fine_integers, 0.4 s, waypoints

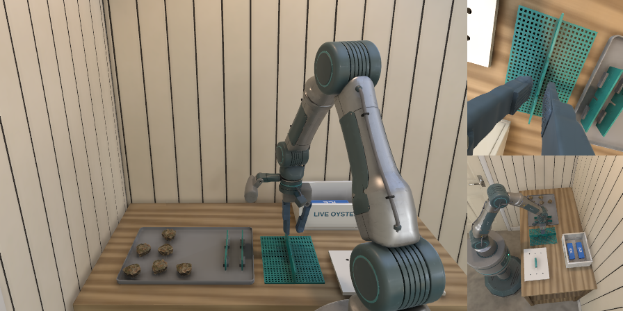R 421 291 108, 0 0 -100, -36 93 0, 20. Base. Camera -646 42 755, 87 35 -35, 37 -93 -2
42104,29060,10768,-5670,30866,33,2019,0,0,0

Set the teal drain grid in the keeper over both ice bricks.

42189,29100,2316,-5666,30860,33,2019,-3,-4,-1
